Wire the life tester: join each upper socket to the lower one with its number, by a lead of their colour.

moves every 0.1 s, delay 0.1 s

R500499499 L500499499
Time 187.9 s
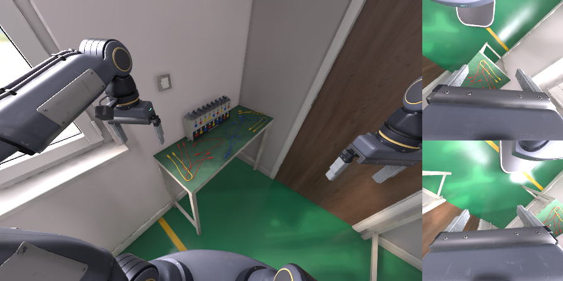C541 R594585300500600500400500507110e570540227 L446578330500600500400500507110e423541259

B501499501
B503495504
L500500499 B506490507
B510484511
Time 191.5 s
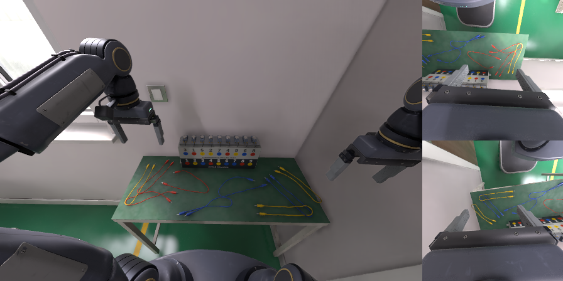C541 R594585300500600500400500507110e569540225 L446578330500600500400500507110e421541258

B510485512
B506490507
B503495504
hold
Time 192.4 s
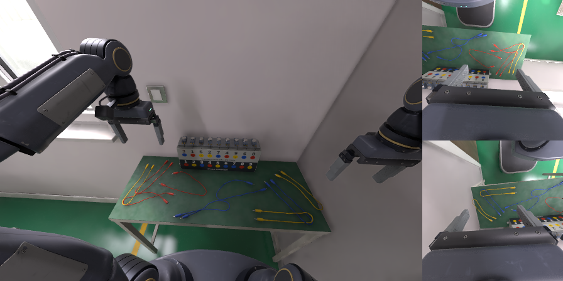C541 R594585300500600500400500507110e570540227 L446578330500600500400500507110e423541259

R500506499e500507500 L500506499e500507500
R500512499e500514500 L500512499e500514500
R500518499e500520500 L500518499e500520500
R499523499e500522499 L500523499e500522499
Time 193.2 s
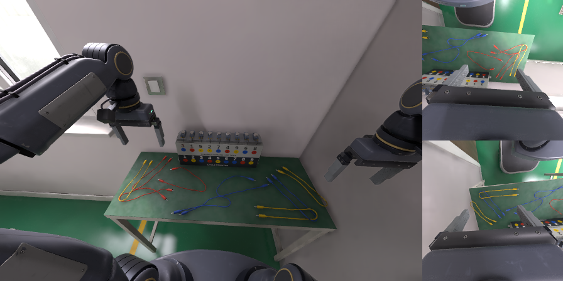C541 R594587300500600500400500507110e570540227 L446580330500600500400500507110e423541258

R500522499e500523500 L500522499e500523500
R500522499e500523500 L500522499e500523500
R500522499e500523500 L501522499e500522500
R500521499e500523500 L500521499e500523500
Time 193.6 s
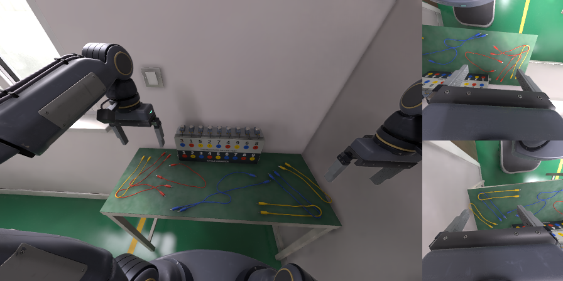C541 R594587300500600500400500507110e570540227 L446580330500600500400500507110e423541258

R500520499e500522500 L499520499e500522500
R499520499e500522500 L499521499e500522500
R499522499e500522500 L500522499e500522500
R500522499e500522500 L500522499e500522500
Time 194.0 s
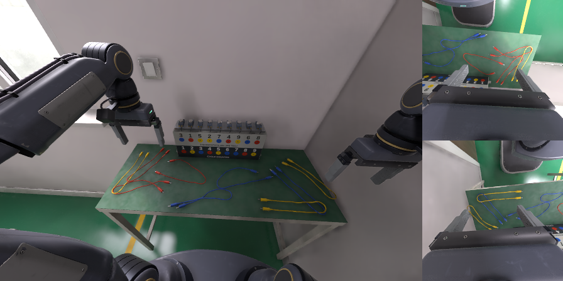C541 R594586300500600500400500507110e570540227 L446580330500600500400500507110e423541258

R500522499e500522500 L500521499e500522500
R500520499e500522500 L500520499e500522500
R500521499e500522500 L500522499e500522500
R500520499e500522500 L500521499e500522500
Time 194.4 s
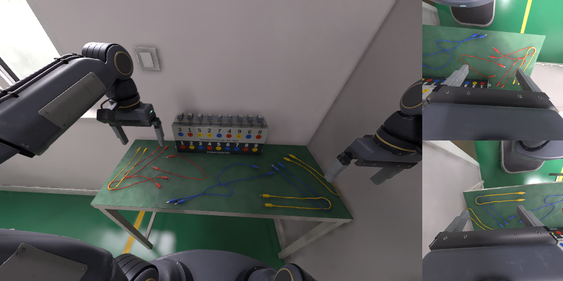C541 R594586300500600500400500507110e570540227 L446580330500600500400500507110e423541258

R500518499e501522501 L500517499e500522501
R500511499e501519501 L500511499e501519502
R500505499
L500501499
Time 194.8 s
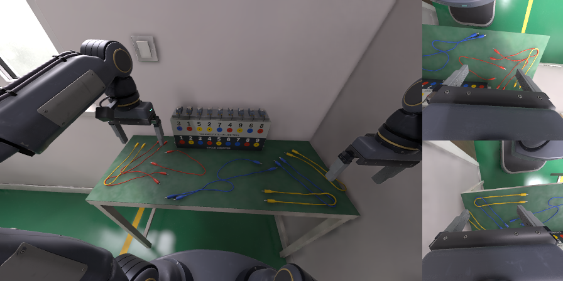C541 R594585300500600500400500507110e570540227 L446578330500600500400500507110e423541259

hold
hold
hold
L499502499502500500460
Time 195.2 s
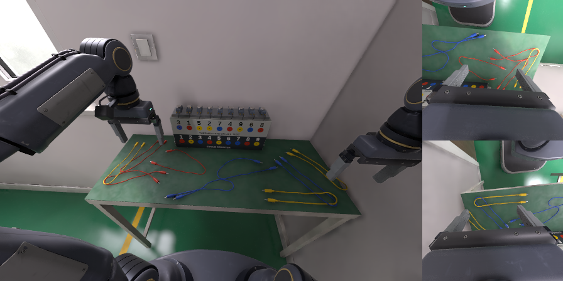C541 R594585300500600500400500507110e570540227 L446578330500600500400500507110e423541259

L499504499504501500460
L498508498510503499460
L497513498516504498500
L496518497523506497500
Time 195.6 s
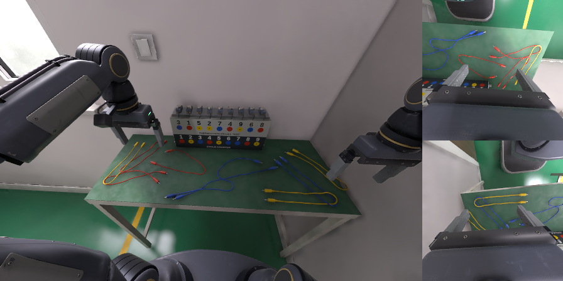C541 R594585300500600500400500507110e570540227 L445580330501600509400500510103e422541255

L496520497526506497460
L497519497525506497460
L497514498520505497460
L498508499513504497469
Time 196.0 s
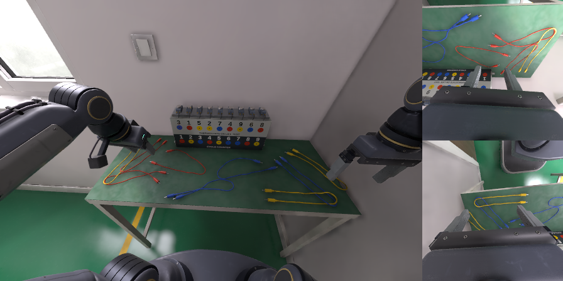C541 R594585300500600500400500507110e570540227 L444588329507591541402500518045e416545234

L499504499507502498500
hold
R500500500 L500501500
hold
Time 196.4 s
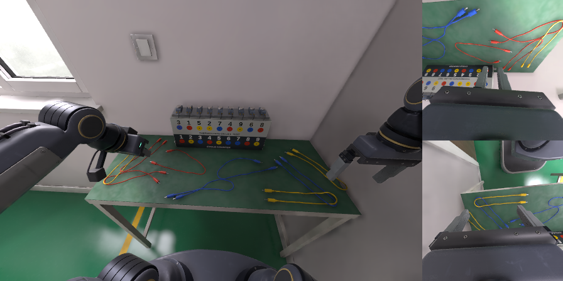C541 R594585300500600500400500507110e570540227 L444590329510587549402500520022e414548227

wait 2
R499500500
R497502504502499499500
R493504510506499498500
R487506516510498497500e503503491
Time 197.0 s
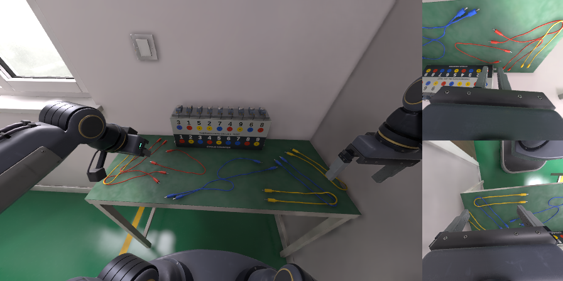C541 R594585301500600501400500507110e570540227 L444590329510587549402500520022e414548227

R481507521513497497500e506505487
R476507525516495498500e508506486
R471506527518495499500e509507485
R467505526519495500500e511508485
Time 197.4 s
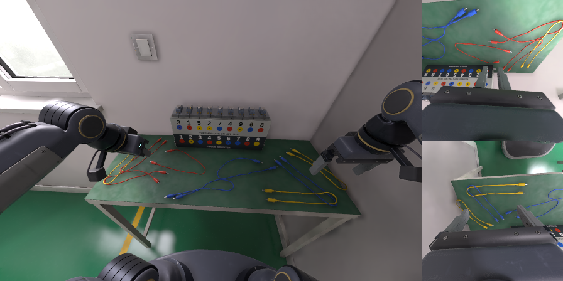C541 R587588309504598518400504503110e572542222 L444590329510587549402500520022e414548227

R465504524518495502500e512508486
R468502519516494503500e512508488
R472501514513495503500e510507490
R479501509510496503500e508506492
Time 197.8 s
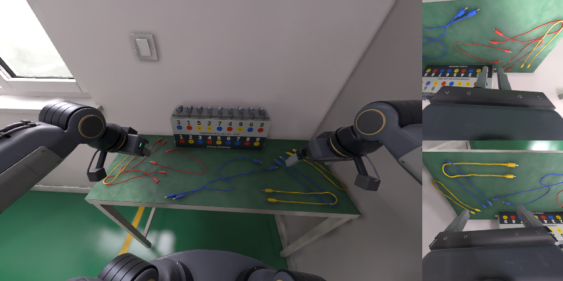C541 R573590319500591541400502496110e577545217 L444590329510587549402500520022e414548227

R487500504506498502500e505503495
hold
hold
hold
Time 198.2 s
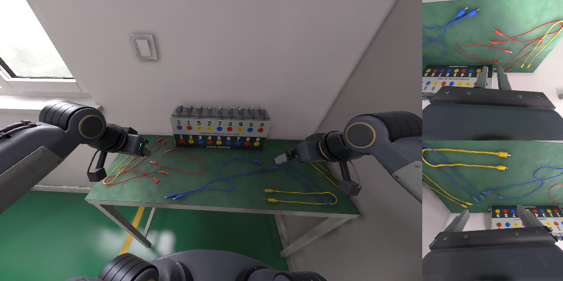C541 R567590321497587550400500492110e579547215 L444590329510587549402500520022e414548227

R500501501499501500500 L501500501
R500504504498503500500 L503502504499500500500
R498511509494507500500 L507506511496501501500
R497518514491512500500 L511510518493501502500
